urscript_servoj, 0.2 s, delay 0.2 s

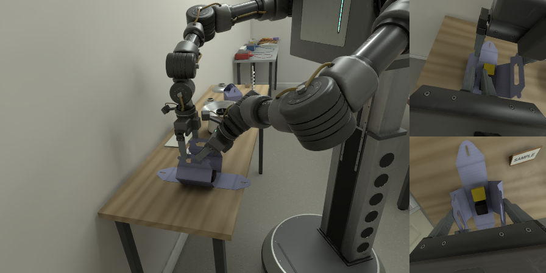R joints 85 1 -116 68 -64 5 11, 563 -64 129, 0 0 -100, -52 -85 0, 106. L joints 63 22 -101 103 -23 -54 -78, 541 8 133, 60 -37 -71, -52 -85 0, 16. Torso joints 854. Base. Camera 664 738 576, -17 -87 -45, -97 23 -9
servoj([1.4866, 0.0248, -2.0214, 1.1935, -1.1207, 0.0819, 0.1884]) # right
rq_move(9) # right
servoj([1.1013, 0.3761, -1.7594, 1.8014, -0.3966, -0.9404, -1.3676]) # left
rq_move(219) # left
set_torso([0.854])
set_base([0.000, 0.000, 0.0000])

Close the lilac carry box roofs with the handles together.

servoj([1.4576, 0.0126, -2.0360, 1.1577, -1.1010, 0.0751, 0.1715]) # right
servoj([1.0387, 0.5076, -1.8409, 1.9665, -0.0348, -0.9749, -1.6786]) # left
set_torso([0.855])
set_base([0.000, 0.000, 0.0003])
